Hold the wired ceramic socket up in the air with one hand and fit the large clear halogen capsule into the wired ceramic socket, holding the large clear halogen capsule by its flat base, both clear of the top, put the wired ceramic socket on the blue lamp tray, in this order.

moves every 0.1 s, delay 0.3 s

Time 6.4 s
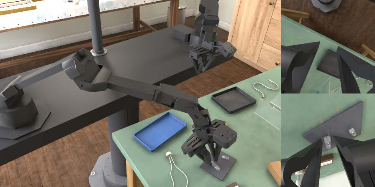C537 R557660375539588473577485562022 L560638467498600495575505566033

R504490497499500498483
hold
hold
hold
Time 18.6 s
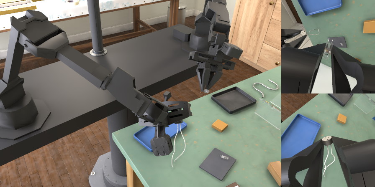C537 R530636397552569551585455474016 L551622415477579443594534509011

R510487518523510495500 L500461501476512501500
R510487518523510495500 L500463501477512502500
R510488518523510495500 L499466502479511502500
R510488517523510494500 L499476502480511502500
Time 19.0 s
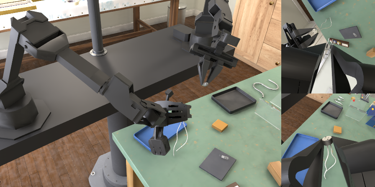C537 R533632402561553559579460455016 L550616415467565432594532484011

R510488516523510494500 L498484501482512502500
R510488516523510494500 L498484501481513503500
R510488516523510495500 L498483501480513503500
R510488516523510495500 L498484500480514503500
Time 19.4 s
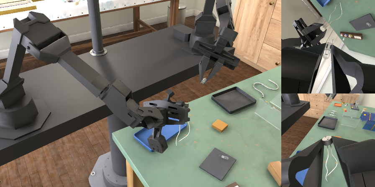C537 R536630406570535563572469438016 L549614415456551426590526464011

R510487515523510495500 L497486500480513503500
R510487515523510494500 L495487498480513502500
R510487514523510494500 L492491495481512501500
R509488514523510494500 L491501493487508501500
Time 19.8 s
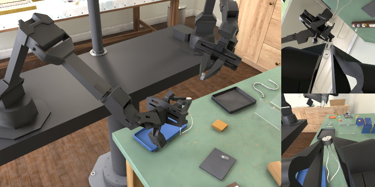C537 R539627411579514560562484423016 L548609415442534425581515444011

R509488513522510495500 L490507490
R506490510516507496500 L493505491
R504492506510504497500 L494500494497501502500
L496494496
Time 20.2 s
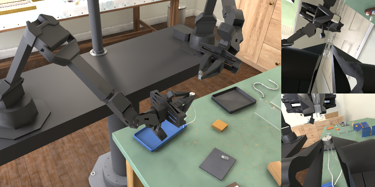C537 R542625415585496552552501415016 L545610414434521428574504433011

R500494501502501498500
hold
hold
hold
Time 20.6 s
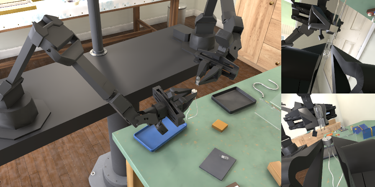C537 R544624417588489547548510413016 L544613413433520428574505432011

hold
hold
hold
hold
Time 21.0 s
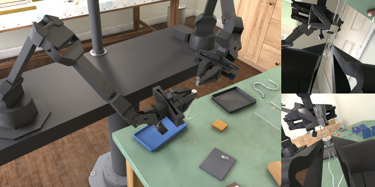C537 R543624417588489547548510413016 L544613413433520428574505432011

hold
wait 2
L496495498496500502500
L494498497494500502500
L493499496493500503500
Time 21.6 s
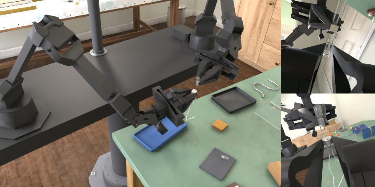C537 R543624417588489547548510413016 L544613413433520428574505432011

L493498496494500503500
L494497497
hold
hold
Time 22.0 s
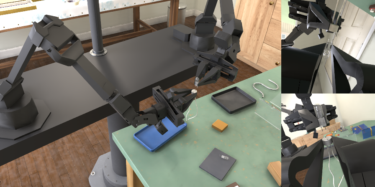C537 R543624417588489547548510413016 L543613412433515427574502432011

hold
L498493499
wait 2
L498496500
L498499501
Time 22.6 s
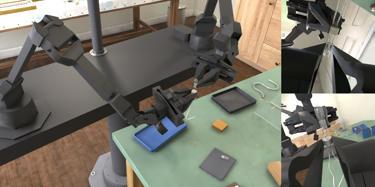C537 R543624417588489547548510413016 L542614411433514427574502433011

L498500501
L498500501
L498499501
hold
hold
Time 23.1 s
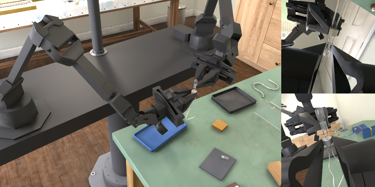C537 R543624417588489547548510413016 L542615411433513427574501433011

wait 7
L497498501
L497499502
L497501502
L498502502
hold
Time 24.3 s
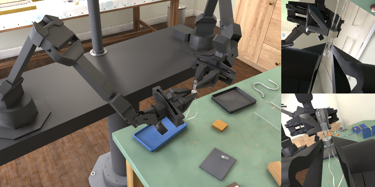C537 R543625417588489547548510413016 L542615411433513427574501433011

hold
hold
hold
hold
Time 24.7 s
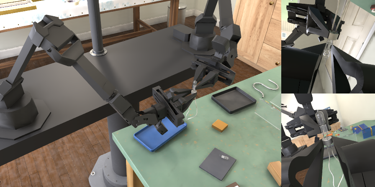C537 R543625417588489547548510413016 L542616412433513427574501433011

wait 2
R501483499500500496500 L499492501500499499500
R501475498499501495500 L500487501500497499500
R502472497499501494500 L501495500501499499500
R502469497500501493500 L501502500501501499500
R502468497 L500497501
R502467496 L500491502498500498500
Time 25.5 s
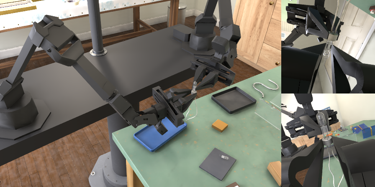C537 R543625417588489547548510413016 L542617411434514426575502434011

R502467496500501492500 L500489502
hold
hold
hold
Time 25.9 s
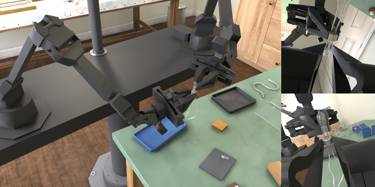C537 R543625417588489547548510413016 L542617412434515427574502433011

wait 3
R502466495 L501492503498498499500
R502464495500501492500 L501495503498498498500
R502461494500501491500 L502505501500500499500
R502459493 L503514500502502499500
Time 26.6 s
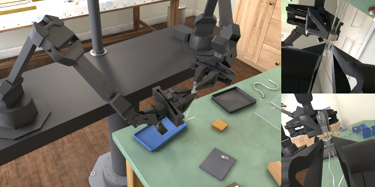C537 R543625417588489547548510413016 L542617412434515426575502434011

R502456493500502490500 L503513501
R502454492500502489500 L503511503502500498500
R502452491 L503521503504499498500
R502451491 L504531503506499498500
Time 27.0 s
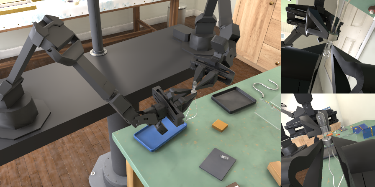C537 R543625418588489547548510413016 L542617412434514426575501434011

L504533503
L504533503
hold
hold
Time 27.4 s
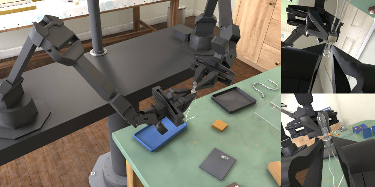C537 R543625418588489547548509413016 L542617412434514426575502434011

hold
hold
hold
hold
R502464495500501492500 L502507501502500499500
R501476498499500495500 L501489499498500500500
R501481499499500496500 L500482499496500501500
R501484500 L500479499
R501485500499500497500 L500478499
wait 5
R501483500499500496500 L500480499496500501510
R501482499 L501481500496500501509
L504477504
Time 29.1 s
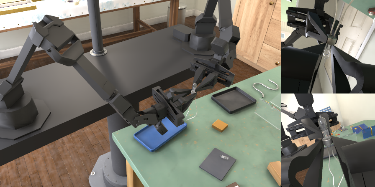C537 R543625417588489547548509413016 L542618412434514426575502434011

L509473510495501500514
L517471519
R501481498499500497500 L523469526
R495481497494500501500 L527467532
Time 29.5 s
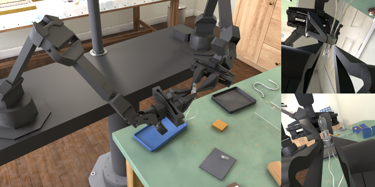C537 R543625418587489547548509413016 L543619413434514426575502434034

R489481496489500506500 L529466536495500501500
R483480494484500510500 L529465539
R481479494482500511500 L529464541
R481482493481500512500 L529464541
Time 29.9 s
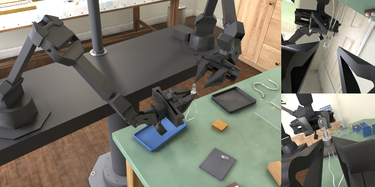C537 R542627418587496548548508413016 L550616421433514427574502433034

R481486493481500512500 L527465539
R481487494481500513500 L520470530
R481487495481500513500 L511475519
R481487496481500513500
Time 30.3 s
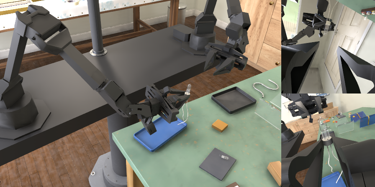C537 R537627416586517548549502413016 L558612431433514427574503433034

R482486496480500512500
R484484495480499511500
R486482494480499510500
R488482494480499510500
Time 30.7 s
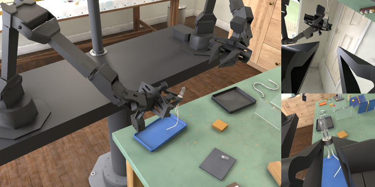C537 R531630415580541543549496413016 L562610436433513427574502433034

R491482494480499509500
R492483495480498510500
R493485495481498510500
R495489496483498509500
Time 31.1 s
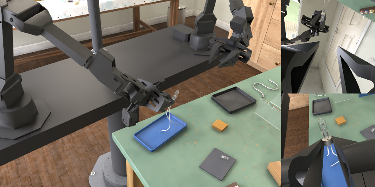C537 R525633413569565533551488415016 L562610436433513427574502433034

R497493497485498508500
R498497498488498507500
R499501499489498507500
R499505499488498510500
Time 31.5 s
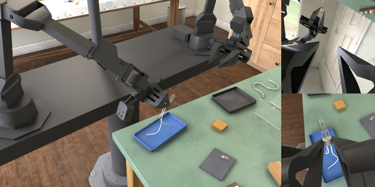C537 R522635412558578523554484418016 L562610436433513427574502433034

R499509498486498513500
R500509498483498514500
R500510497482497515500
R501510497482497515500
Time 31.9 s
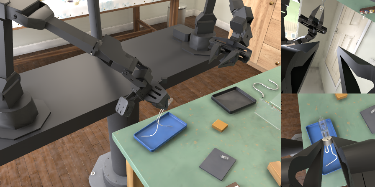C537 R520638411547588512558480421016 L562610436433513427574502433034

R501511497482498515500
R505515500483498514500
R508521503485499512500
R514527508489498508500
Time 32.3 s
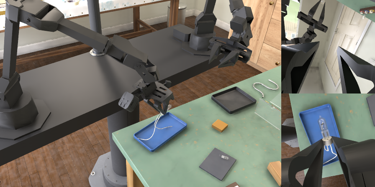C537 R519643410532595498562478425016 L562610436433513427574502433034

R517529511
R515521510497499500500
hold
hold
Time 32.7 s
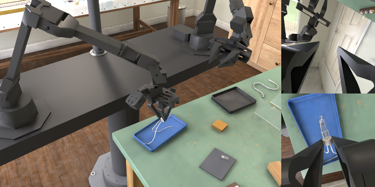C537 R520651411519597485566476429016 L562610436433513427574502433034

hold
hold
hold
hold
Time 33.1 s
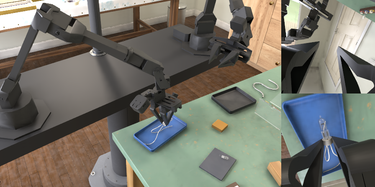C537 R522657413517597483567476430016 L562610436433513427574502433034

hold
R502499505
R499505509500500498500
R496509512
R496510513
R498509510
R500506506500499499500
R501503503
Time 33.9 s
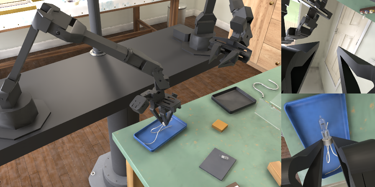C537 R522659415518597483566475429016 L562610436433513427574502433034

R501500501
hold
hold
R503492500500500498510
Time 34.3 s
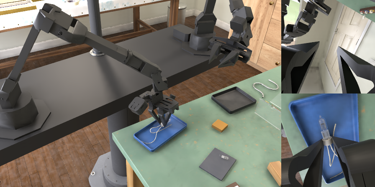C537 R521662417518597483567475430016 L562610436433513427574502433034

R506484499500500497507
R507471501500500495500
R506458503500500494505
R500447504500500494500
R492440505500499494506
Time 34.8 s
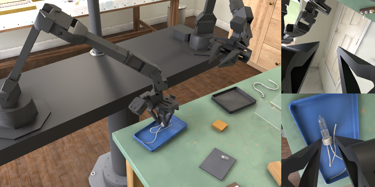C537 R521662417518597483567475430023 L562610436433513427574502433034

R480440505500500496500
R471441504
R467439504
R468440504
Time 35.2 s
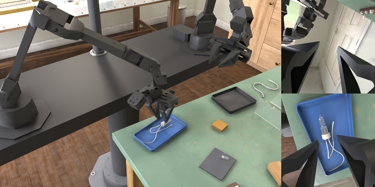C537 R520655417519597483566475430034 L562610436433513427574502433034

R476450503
hold
hold
hold
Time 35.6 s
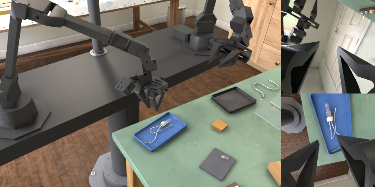C537 R509640418518597483566475430034 L562610436433513427574502433034

hold
hold
hold
hold
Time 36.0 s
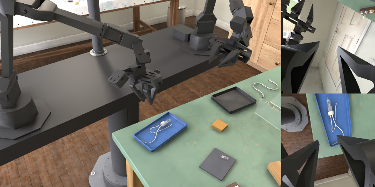C537 R506637418518597483566475429034 L562610436433513427574502433034

hold
hold
hold
hold
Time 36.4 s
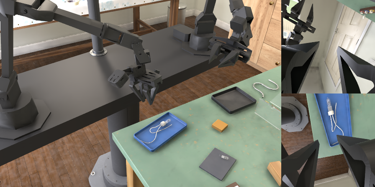C537 R506637418518597483566475429034 L562610436433513427574502433034

hold
R501483502
hold
hold
